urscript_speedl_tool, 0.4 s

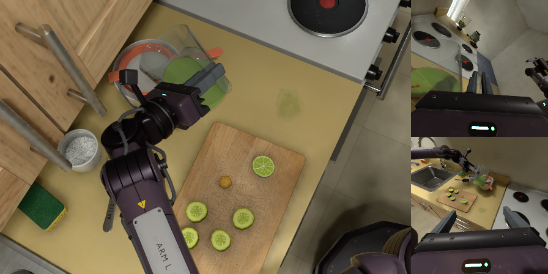R 348 646 416, -86 50 6, 0 -11 99, 110. L -52 754 420, 66 20 72, 66 -60 -45, 9. Camera 1011, -8 93 36, 100 9 0

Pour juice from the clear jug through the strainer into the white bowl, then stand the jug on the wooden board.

speedl(in_tool([0.000, 0.001, 0.000, 0.00, 0.00, 0.00]), a=5) # right
rq_move(0) # right
speedl(in_tool([-0.002, -0.017, -0.004, -0.04, 0.00, -0.25]), a=5) # left
rq_move(255) # left
